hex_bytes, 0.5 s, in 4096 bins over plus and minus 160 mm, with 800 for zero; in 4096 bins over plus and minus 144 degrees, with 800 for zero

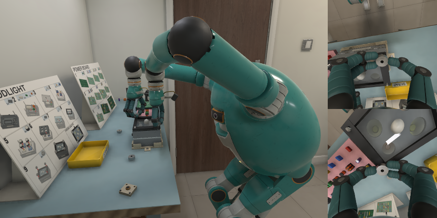R -134 276 828, 0 100 0, -50 0 -86, 19, tips 0 -19 129, 12 17 130, -12 17 130. L -34 276 704, 0 100 0, -14 0 -99, 19, tips 0 19 129, 12 -17 130, -12 -17 130. Base. Camera 365, -1 28 96, 100 3 0

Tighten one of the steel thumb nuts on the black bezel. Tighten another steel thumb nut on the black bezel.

8038018027FF806A30FEF8008697DF8007AE7E88007B37E97FB7FC7FE8047FFA30FFF8007AB7D98008427E68008527E7800800800
